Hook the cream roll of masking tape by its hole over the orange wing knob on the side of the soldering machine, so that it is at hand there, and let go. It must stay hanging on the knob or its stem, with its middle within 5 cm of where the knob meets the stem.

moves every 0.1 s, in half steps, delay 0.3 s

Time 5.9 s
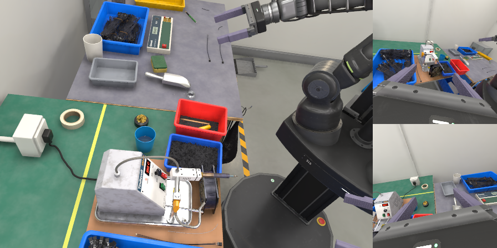C549 R542622464411546500497494600110e652555405 L603635309420539547550498587110e708556319

hold
R494502500
R484506502
R467514502499500498500
R448524502
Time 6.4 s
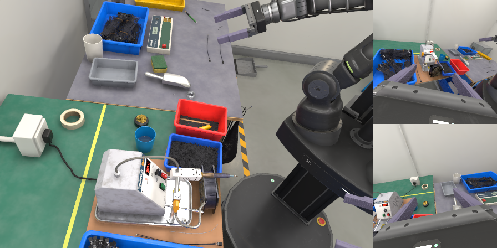C549 R542623464411546500497494600110e652555406 L603635309420539547550498587110e707556319

R429532503497498499500
R413538502497498499500
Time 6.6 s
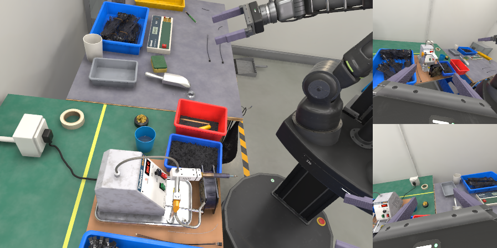C549 R538624464412547500497494600110e650554409 L603635309420539547550498587110e707556319

R403542503499500498500
R401544502499500496500
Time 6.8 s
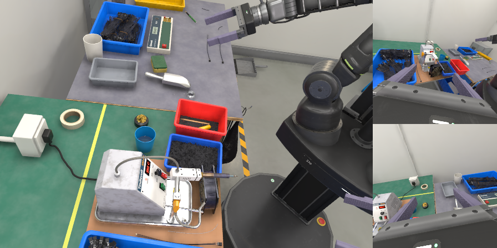C549 R530627464412548499496495600110e645552417 L603635309420539547550498587110e707556319

R401544502
R401542502497498499500
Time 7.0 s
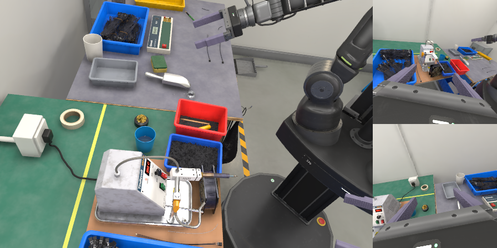C549 R520632464413549498496496600110e636551426 L603635309420539547550498587110e707556319

R403542501497498499500
R404542499499500498500
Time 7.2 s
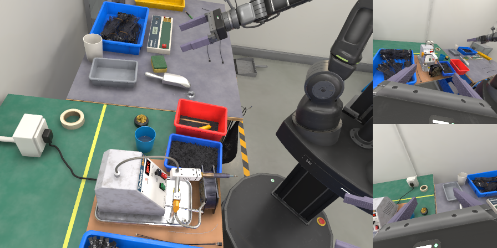C549 R508638465413550498495497600110e624551432 L603635309420539547550498587110e707556319

R407542489499500498500
R411546479
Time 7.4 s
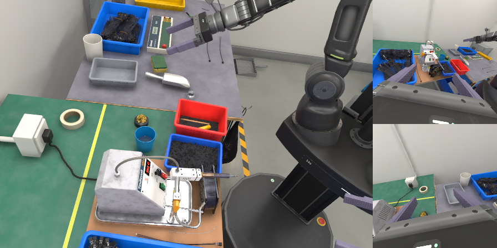C549 R497643465414551496494498600110e613554437 L603635309420539547550498587110e707556319

R418548468500500500500
R423550458
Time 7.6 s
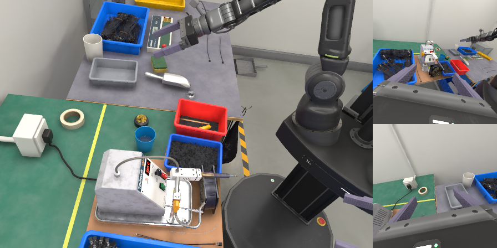C549 R486648464415552495494498600110e603557440 L603635309420539547550498587110e707556319

R424552449498500501500
R426552444
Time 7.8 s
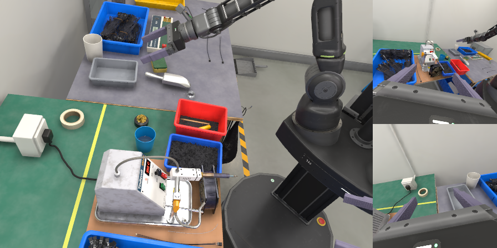C549 R477654460415552495493499600110e594561442 L602635309420539547550498587110e708556319

R429552445
R426552444
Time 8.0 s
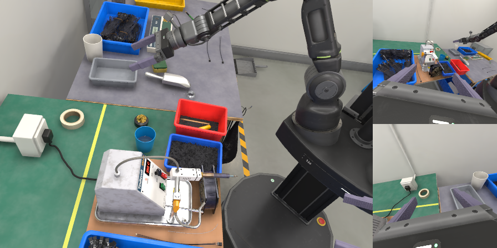C549 R468660454415552494493500600110e586566442 L602635309420539547550498587110e708556319

R426552444500500500500e433560480
R428554443e438564476 L503498501
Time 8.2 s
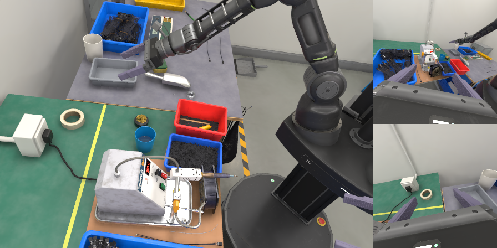C549 R460666448415552494493500600110e578572440 L602635309420539547550498587110e708556319

R432554448
R434554454
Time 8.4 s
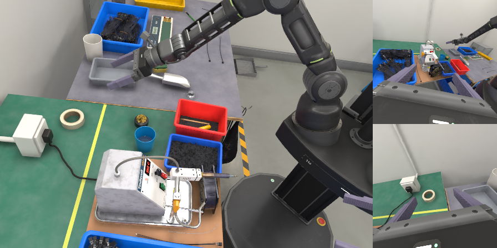C549 R451672442415553494493500600110e570578438 L602635309420539547550498587110e708556319

R441558462
R452562473500500500500
